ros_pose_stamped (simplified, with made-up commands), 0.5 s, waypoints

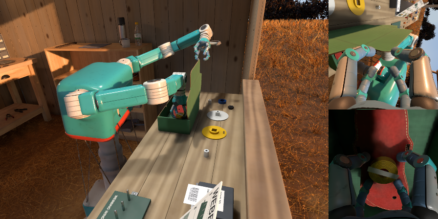R 428 85 839, 1 0 -100, -61 80 0, 62, tips 0 -38 123, 38 0 123, 0 38 123, -38 0 123. L 535 251 1132, -12 -85 -51, 65 -45 61, 40, tips 0 27 123, 27 0 123, 0 -27 123, -26 0 123. Base. Camera 540 -960 1401, -17 88 -45, 98 17 -5
right_pose: {position: {x: 0.4281, y: 0.0847, z: 0.8389}, orientation: {x: -0.319, y: 0.948, z: -0.001, w: 0.004}}
right_gripper: {position: 0.0621}
right_thumb: {thumb_x: 0.0000, thumb_y: -0.0379, thumb_z: 0.1231}
right_index: {index_x: 0.0378, index_y: 0.0000, index_z: 0.1229}
right_middle: {middle_x: 0.0000, middle_y: 0.0377, middle_z: 0.1231}
right_ring: {ring_x: -0.0376, ring_y: 0.0000, ring_z: 0.1231}
left_pose: {position: {x: 0.5348, y: 0.2513, z: 1.1316}, orientation: {x: 0.823, y: 0.275, z: -0.222, w: 0.445}}
left_gripper: {position: 0.0402}
left_thumb: {thumb_x: 0.0000, thumb_y: 0.0268, thumb_z: 0.1235}
left_index: {index_x: 0.0268, index_y: 0.0000, index_z: 0.1234}
left_middle: {middle_x: 0.0000, middle_y: -0.0268, middle_z: 0.1234}
left_ring: {ring_x: -0.0264, ring_y: 0.0000, ring_z: 0.1234}
base: {forward: 0.0000, left: 0.0000, turn_left: 0.000}

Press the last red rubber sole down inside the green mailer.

right_pose: {position: {x: 0.4261, y: 0.0844, z: 0.8409}, orientation: {x: -0.319, y: 0.944, z: -0.038, w: 0.076}}
right_gripper: {position: 0.0671}
right_thumb: {thumb_x: 0.0000, thumb_y: -0.0402, thumb_z: 0.1231}
right_index: {index_x: 0.0400, index_y: 0.0000, index_z: 0.1229}
right_middle: {middle_x: 0.0000, middle_y: 0.0403, middle_z: 0.1231}
right_ring: {ring_x: -0.0402, ring_y: 0.0000, ring_z: 0.1231}
left_pose: {position: {x: 0.5299, y: 0.2201, z: 1.1166}, orientation: {x: 0.823, y: 0.275, z: -0.222, w: 0.445}}
left_gripper: {position: 0.0395}
left_thumb: {thumb_x: 0.0000, thumb_y: 0.0263, thumb_z: 0.1236}
left_index: {index_x: 0.0267, index_y: 0.0000, index_z: 0.1235}
left_middle: {middle_x: 0.0000, middle_y: -0.0267, middle_z: 0.1235}
left_ring: {ring_x: -0.0267, ring_y: 0.0000, ring_z: 0.1235}
base: {forward: 0.0005, left: 0.0000, turn_left: 0.000}
